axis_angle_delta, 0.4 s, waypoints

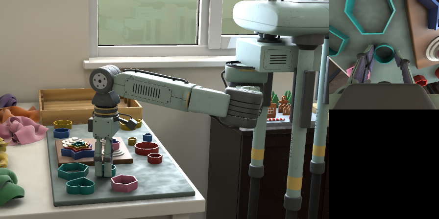R 689 155 39, 0 0 -100, -39 -92 0, 51. Base. Camera 872 1527 547, -24 -94 -24, -97 24 2

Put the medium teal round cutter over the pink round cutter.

position: 0.0 0.0 0.3; gripper: 4.5
